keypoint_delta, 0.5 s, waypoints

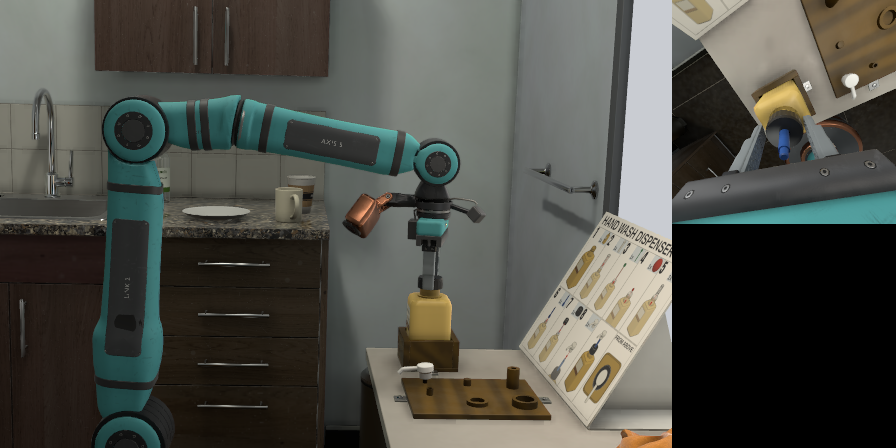R 188 385 1801, 0 100 1, -22 0 -98, 53. Camera 549, 0 16 99, 100 -3 0

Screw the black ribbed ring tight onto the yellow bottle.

R500499500494501478505500521
